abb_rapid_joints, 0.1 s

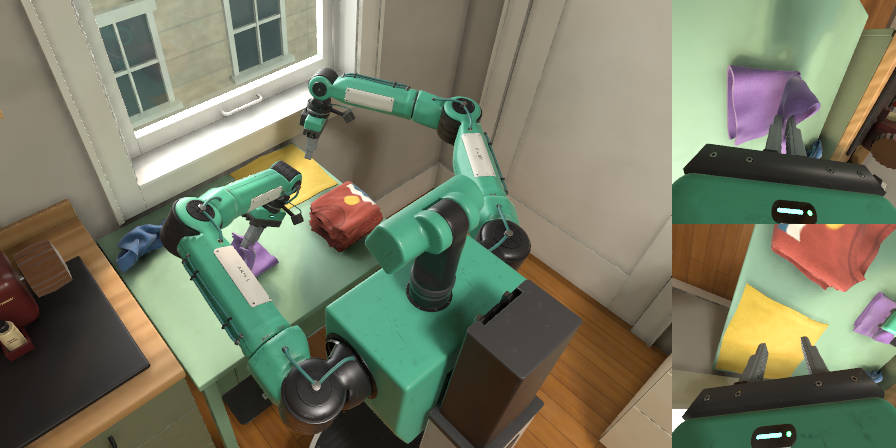R joints 98 39 -93 72 107 -86 -4, 718 -249 913, 0 25 -97, -60 77 20, 49. L joints 104 1 -119 79 -82 104 -107, 600 61 829, -1 65 -76, -3 76 65, 7. Torso joints 489. Base. Camera -248 470 1912, 51 -44 -74, -64 -77 1
T_ROB_R: MoveAbsJ [98.1,38.5,-93.3,71.5,107.3,-85.6,-4.2], vmax, fine, tool0;
T_ROB_R: g_MoveTo 49.2;
T_ROB_L: MoveAbsJ [103.9,1.1,-118.8,78.9,-82.3,104.1,-107.1], vmax, fine, tool0;
T_ROB_L: g_MoveTo 6.9;
Set_torso [488.5];
Set_base [0.0,0.0,0.0];

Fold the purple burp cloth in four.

T_ROB_R: MoveAbsJ [98.5,37.8,-94.0,67.9,106.4,-87.4,-0.9], vmax, fine, tool0;
T_ROB_L: MoveAbsJ [101.8,-3.8,-121.0,74.1,-82.9,107.1,-107.2], vmax, fine, tool0;
Set_base [0.2,-0.1,0.0];
